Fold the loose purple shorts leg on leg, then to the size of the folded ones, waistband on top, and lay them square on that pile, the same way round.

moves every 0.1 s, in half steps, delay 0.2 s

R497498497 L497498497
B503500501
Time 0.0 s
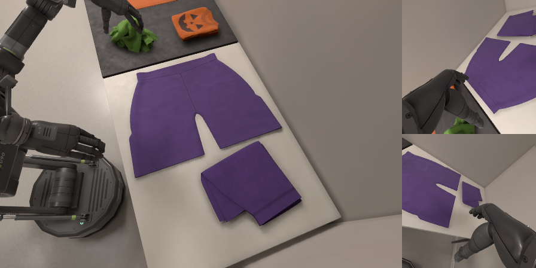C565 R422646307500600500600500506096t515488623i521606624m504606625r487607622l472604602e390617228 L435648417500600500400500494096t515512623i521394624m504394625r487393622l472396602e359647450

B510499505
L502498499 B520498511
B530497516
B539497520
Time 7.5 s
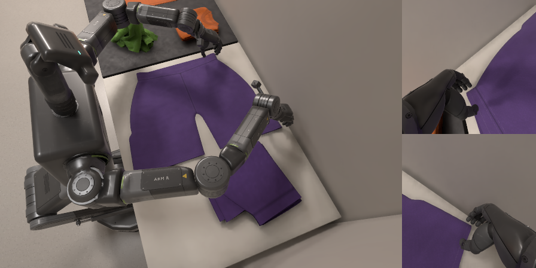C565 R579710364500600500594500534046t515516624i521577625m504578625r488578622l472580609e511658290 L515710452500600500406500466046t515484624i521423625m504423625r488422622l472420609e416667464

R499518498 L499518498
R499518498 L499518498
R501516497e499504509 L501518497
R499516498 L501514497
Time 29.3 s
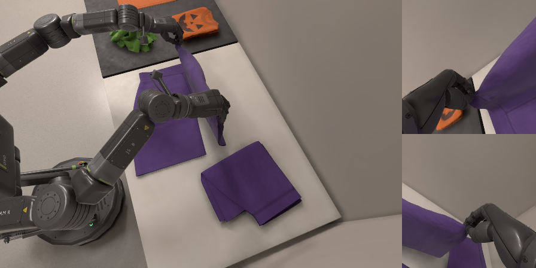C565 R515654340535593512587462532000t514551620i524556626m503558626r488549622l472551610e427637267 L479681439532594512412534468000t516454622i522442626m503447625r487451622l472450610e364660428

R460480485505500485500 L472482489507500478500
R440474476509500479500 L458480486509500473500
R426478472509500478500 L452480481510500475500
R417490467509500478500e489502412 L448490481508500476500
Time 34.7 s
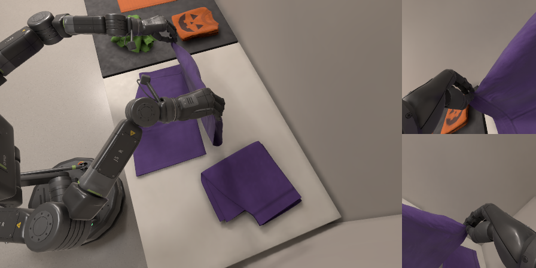C565 R512648339550585518580447529000t514551620i524556626m503558626r488549622l472551610e426636257 L474676438550585518420553471000t516454622i522443626m505447625r487451622l472450610e354664436

hold
R497498499
hold
hold
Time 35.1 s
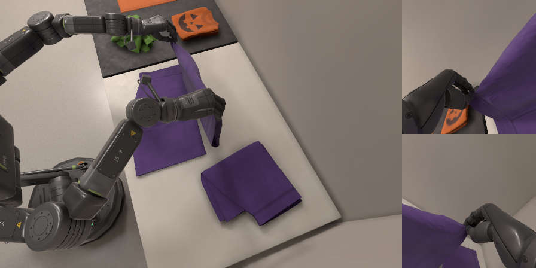C565 R512648339550585518580447529000t514551620i524556626m503558626r488549622l472551610e427636257 L474676437550585518420553471000t516454622i522443626m505447625r487451622l472450610e354664436

R496496500
hold
hold
hold
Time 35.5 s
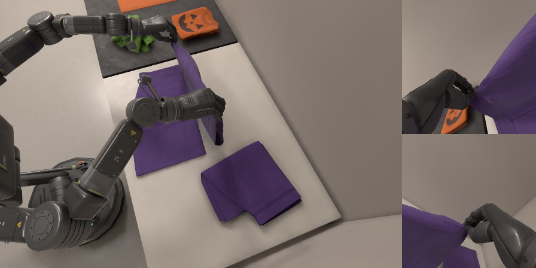C565 R512648339550585518580447529000t514551620i524556626m503558626r488549622l472551610e427636257 L474676437550585518420553471000t516454622i522443626m505447625r487451622l472450610e354664436

hold
hold
hold
hold
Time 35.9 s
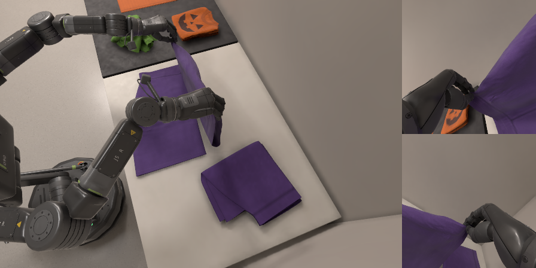C565 R512648339550585518580447529000t514551620i524556626m503558626r488549622l472551610e427636257 L474676438550585518420553471000t516454622i522443626m505447625r487451622l472450610e354664436

hold
hold
R487504494501500497500 L492500496
R477512489e497500475 L487504494501500497500
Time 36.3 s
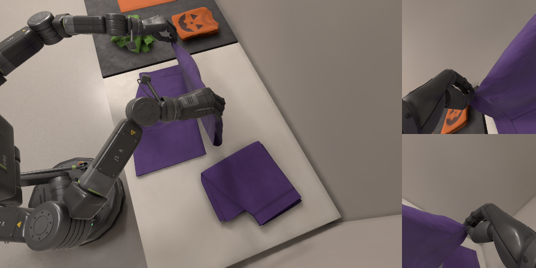C565 R512648339550585518580447529000t514551620i524556626m503558626r488549622l472551610e427636257 L474676438550585518420553471000t516454622i522443626m505447625r487451622l472450610e354664436

R467520485502500495500 L480510492502500495500
R461520482502500495500 L479510491502500493500
R455526483502500495500 L478512491502500495500
R453528483504500494500 L477514489502500495500
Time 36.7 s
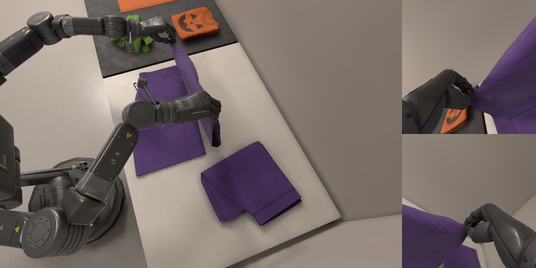C565 R510649338551584518579446529000t514551620i524556626m503558626r488549622l472551610e426636253 L473677437551584519421554471000t516454622i522443626m505447625r487451622l472450610e352665437

R451530482504500492500 L472516489502500493500
R447534479504500492500 L472520487502500493500
R442538477503500490500e493518458 L470520488502500493500
R440542477503500490500e493522458 L469520486504500492500
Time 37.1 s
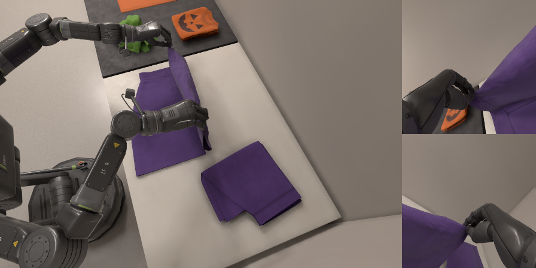C565 R501655335555581520576442527000t514551620i524556626m503558626r488549622l472551610e426640244 L469680435554582520423558472000t516454622i522443626m505447625r487451622l472450610e347669440

R440544477503500490500 L467520487504500492500
R440554477502500493500 L467528487502500495500
R443550479504500492500 L469524486502500495500
R440552477504500492500 L467526487502500495500
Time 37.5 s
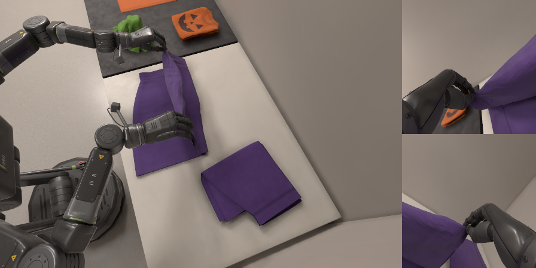C565 R489664331561576522572435526000t514551620i524556626m503558626r488549622l472551610e424645236 L462685433559578521427562473000t516454622i522443626m505447625r487451622l472450610e341673442

R440556477502500493500e494530472 L467526487502500495500
R440556477502500495500e494528479 L467526487502500495500
R443556479502500495500e495528481 L469528486502500495500
R445554480 L470528488500500496500
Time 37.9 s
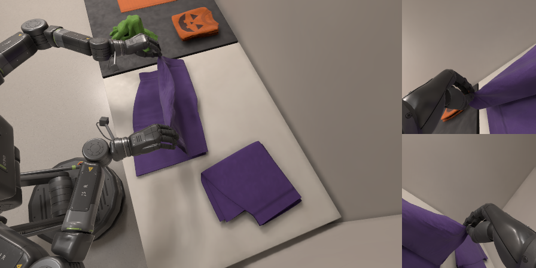C565 R478674327565572523568431524000t514551620i524556626m503558626r488549622l472551610e423652230 L456691430561576523429565474000t516454622i522443626m505447625r487451622l472450610e336678443

R448552481501500497500 L472526489500500496500
R448552481501500497500 L472524489
R452550481 L475524490e482506503
R455548483 L475522490
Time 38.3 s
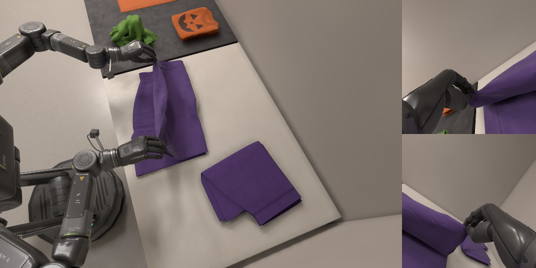C565 R467685323567570524566429523000t514551620i524556626m503558626r488549622l472551610e422658226 L451697428564573523431568475000t516454622i522443626m505447625r487451622l472450610e331682444

R458544484 L478522491
R460542485e499522496 L479522491
R465536485e499518498 L482518492
R468532489e500518500 L485516493
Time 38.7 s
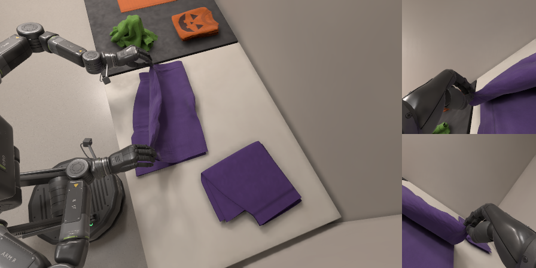C565 R458695319567570524566428523000t514551620i524556626m503558626r488549622l472551610e421664225 L446701426564573523431568475000t516454622i522443626m505447625r487451622l472450610e327683444

R471528490e498520501 L485514493
R476524492e498516501 L487512494
R485514493
L495502498
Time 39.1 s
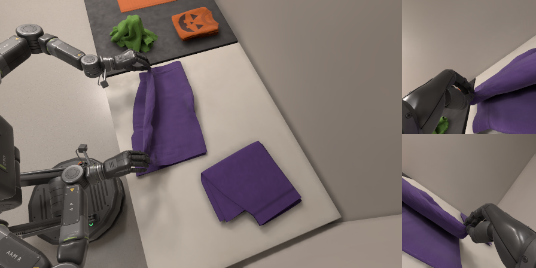C565 R452702317567570524566428523000t514551620i524556626m503558626r488549622l472551610e421668224 L443706425564573523431568475000t516454622i522443626m505447625r487451622l472450610e325685445

hold
hold
hold
hold
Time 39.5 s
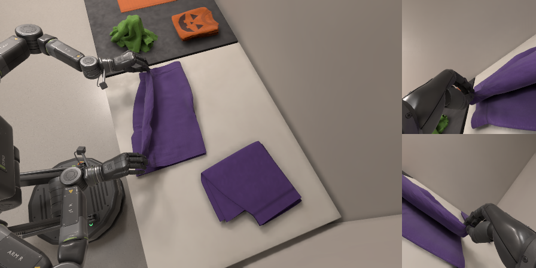C565 R450705317567570524566428523000t514551620i524556626m503558626r488549622l472551610e421669224 L442707425564573523431568475000t516454622i522443626m505447625r487451622l472450610e324685444

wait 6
R497498499
R495502498 L497502499
R492506496 L493504498
R488510496 L490508495
R486512497 L487508494
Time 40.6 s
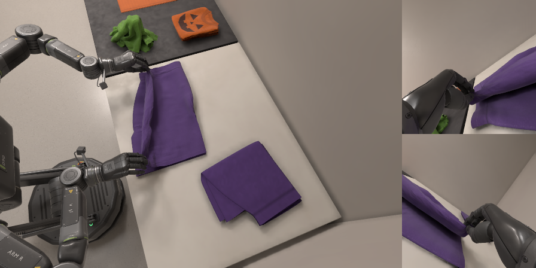C565 R450705316567570524566428523000t514551620i524556626m503558626r488549622l472551610e421669224 L442707425564573523431568475000t516454622i522443626m505447625r487451622l472450610e324685444

R485516495499500503500 L487512494
R485518493 L485514495501500502500
R485518493 L485514495
R483516494 L485512493
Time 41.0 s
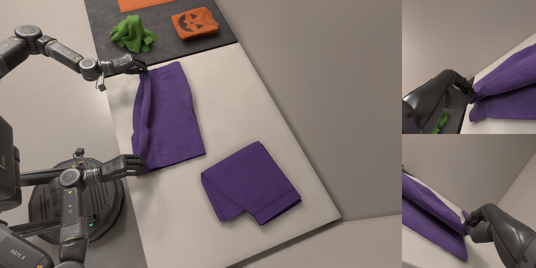C565 R448708316567571524566429524000t514551620i524556626m503558626r488549622l472551610e421671225 L440709424564573523431568475000t516454622i522443626m505447625r487451622l472450610e322686444

R485516493499500503500 L486512492
R485516495 L487512494498500501500
R487514494e503502503 L490510495
R490510495e503502503 L492506496
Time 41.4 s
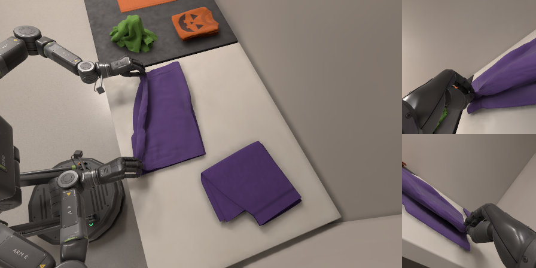C565 R445712315566571524567430524000t514551620i524556626m503558626r488549622l472551610e420674225 L437712423563574523431568475000t516454622i522443626m505447625r487451622l472450610e320687444

R495502498 L495502498
hold
R497498499
hold
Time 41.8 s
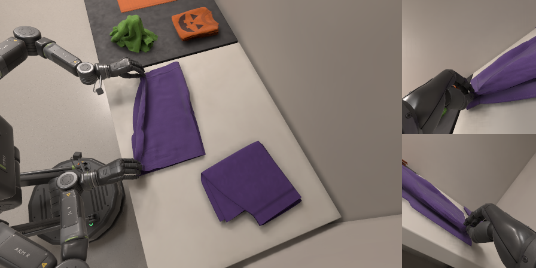C565 R443714314566572523567430524000t514551620i524556626m503558626r488549622l472551610e420675225 L436714422563574523430567475000t516454622i522443626m505447625r487451622l472450610e320688444

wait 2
R500496500500500504500t506523486 L499496498501500502500
R500492500496498508500t505515492i496483493m502489495r500502500l500502500 L501494497500500504500t503478489i498518493m500506497r500498500l500498500
R502490499496498512500t502495501i497497497m502499497r500508500l500507500 L502492499498500507500t500499498i498505497m499497499r500492500l499490501
R502490499494500513500t502487504i498500499m501499499l500505500 L502492499496500508500t499507502i498501499m499496500l500494500
R502492499495500515500t502478505i498507499m501505499r500513500l500511500 L500492500497500510500t499515502i498494499m499491500r501492499l500488500
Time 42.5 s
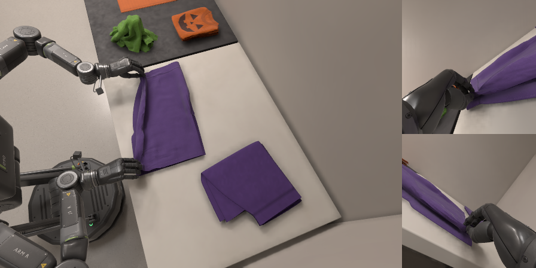C565 R443714315564573523569432525000t514551620i524556626m503558626r488549622l472551610e420674225 L436714422562575523429566475000t516455622i523443626m505447625r487451622l472449610e320687445

R500494500495500515500t503471504i498512499m501511499r500514500l499512500 L500492500497500510500t499522502i499487499m500485500r501491499l501488499
R502494499495500515500t501482502i499511500m500511500l500508500 L500492500497500510500t500517501i500488500m500488500r500491500
R499494498494500513500t500493500m500506500l500508500 L497494499495500510500t500507500i500494500m500494500r499490501l501493499
R497492497494500513500t499501500i500501501 L495494498495500510500
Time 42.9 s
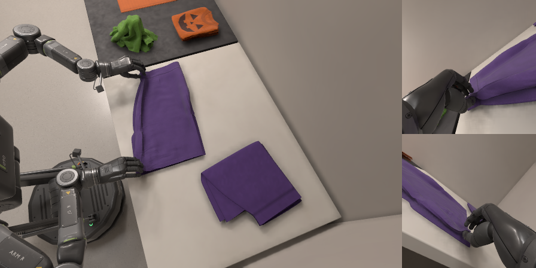C565 R444713314556580520575440527017t515531624i521563625m504563625r488563622l472563610e420671224 L436713422557579521426561473016t515468624i521437625m504437625r488441621l472436610e321685445

R490494497495500515500m500499500 L490492495497500510500t500498500m500501500r500497500l500498500
R483492496496500517500i500499500e502478499 L482492492497500510500e498480505
R478488491494500517500t500499500i500501500m500501500r500502500l500503500 L475488490496500512500t500501500i500498500m500499500r500498500l500498500
R472482487492500520500 L469482490495500515500l500498500
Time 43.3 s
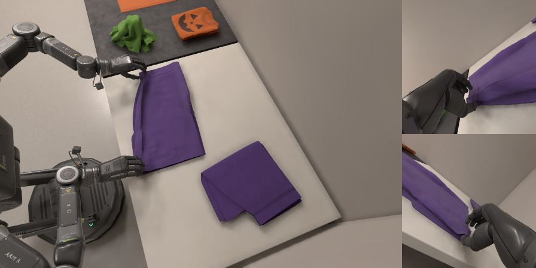C565 R443712314548586517581449530030t515524625i521569626m504569625r488569622l472570610e420668223 L435712422552583519422555472029t515476624i521431625m504431625r487431622l473429609e322683446

R470474488491500522500t500498500i500502500m500503500r500502500 L467474487495500515500t500503500i500497500m500497500r500497500l500497500
R475464490492500524500t500498500i500503500m500503500r500503500l500502500 L471464490493500515500t500503500m500497500r500497500l500497500
R480456492492500524500t500498500r500502500 L475456490494500517500t500503500i500497500m500497500r500497500l500497500
R490450495491500522500t500497500i500504500m500503500r500503500l500503500 L485450493492500520500t500503500i500497500m500497500r500497500l500497500
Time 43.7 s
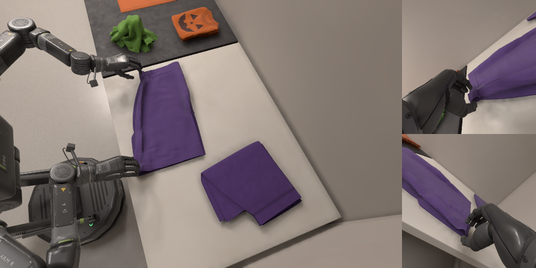C565 R438710312536592513587461531032t515523625i521570626m504570625r487571622l472573610e420663222 L430710420544588516417547470032t515477624i521429625m504430625r487429622l472427609e320678447

R495448498492500520500i500502500m500502500 L492448495492500520500t500503500m500497500r500497500
R497450499494500517500t500496500i500504500m500504500r500504500l500504500e496460501 L497450497494500517500t500504500i500497500m500497500r500497500l500497500
R497460499495500515500e496464501 L499456498495500515500
R499474498i500502500e497478503 L499472498497500510500
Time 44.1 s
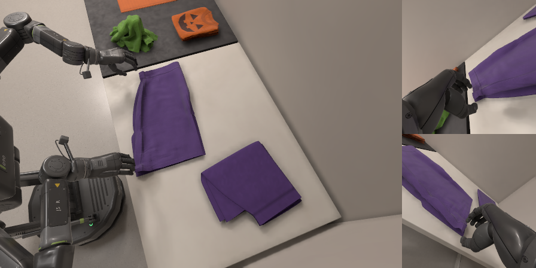C565 R435701311522597508591477533038t515521625i521574626m504574625r487574622l472576610e419655221 L426701419533594512412535468039t515480624i521426625m504426625r487425622l472423609e322673448

hold
hold
R497498499500500500500
hold
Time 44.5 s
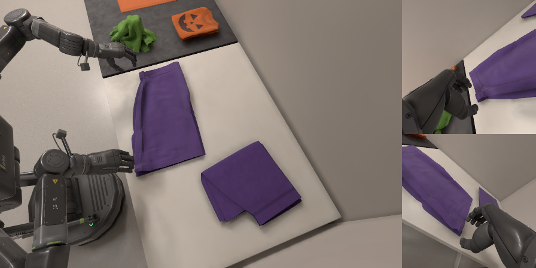C565 R434696311515599506593484534044t515518625i521576626m504577625r487577622l472579610e419650221 L426696418526596509410527467044t515483624i521424625m504424625r487424622l472421609e324670448

hold
B503500500
B511500502
B524501504
B536502506
B547502507
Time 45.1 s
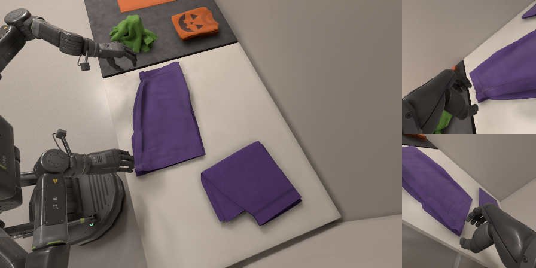C565 R435695311515599506593484534044t515518625i521576626m504577625r487577622l472579610e420650222 L426695419526596510410528467044t515483624i521424625m504424625r487424622l472421609e326670448

B554502509
R503498501 B558502510
B559502510
B558502509
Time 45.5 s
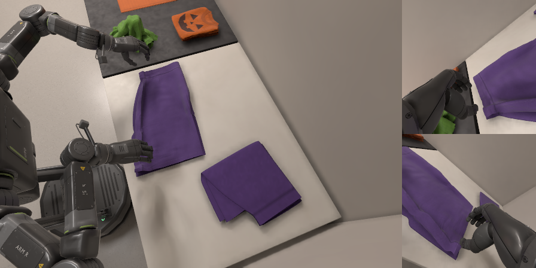C565 R452696321515599506592484536044t515518625i521576626m504577625r487577622l472579610e439650232 L441696429526596510410528465044t515483624i521424625m504424625r487424622l472421609e340670455

B554502508
B546502507
B535502506
B524501504
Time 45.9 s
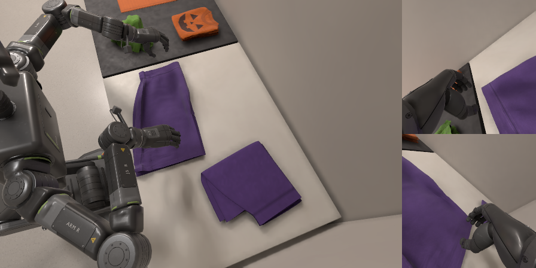C565 R475696335515599506591484538044t515518625i521576626m504577625r487577622l472579610e463650244 L461696442525596511411528463044t515483624i521424625m504424625r487423622l472421609e358670465

B512500502
hold
hold
hold
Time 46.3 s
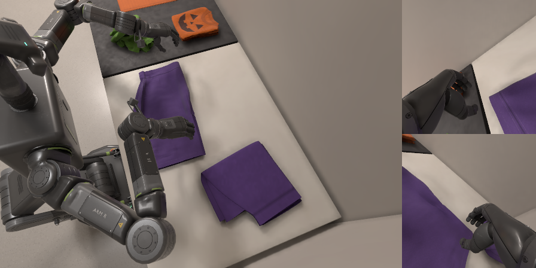C565 R484696341515599506590484540044t515518625i521576626m504577625r487577622l472579610e474650251 L469696448525596511412528462044t515483624i521424625m504424625r487423622l472421609e366670471

hold
hold
hold
hold
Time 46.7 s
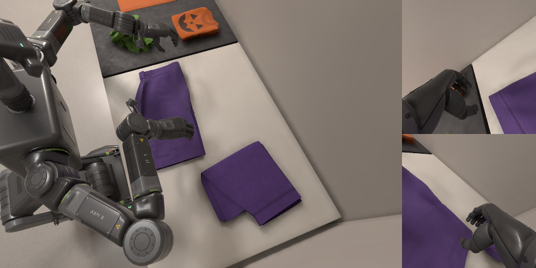C565 R484695341515599506591484539044t515518625i521576626m504577625r487577622l472579610e474650250 L468695447525596511412528462044t515483624i521424625m504424625r487423622l472421609e366670470

hold
hold
hold
R499498513500496500500t500499500i500501500m500501500r500501500l501501500 L491498493500502500500t500501500i500499500m500499500r500499500l500499500
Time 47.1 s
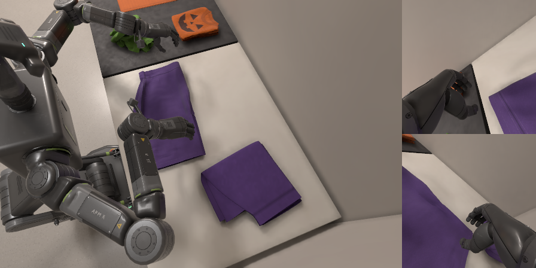C565 R484695341515599506590484539044t515518625i521576626m504577625r487577622l472579610e474650251 L469696447525596511412528462044t515483624i521424625m504424625r487423622l472421609e366670470

R498498529498490501500 L482498485501506502500
R495498543498486501500 L473498480499508503500r500499500
R496498546498484501500 L471498479500508504500
R496498551499482503500 L467498476500510504500
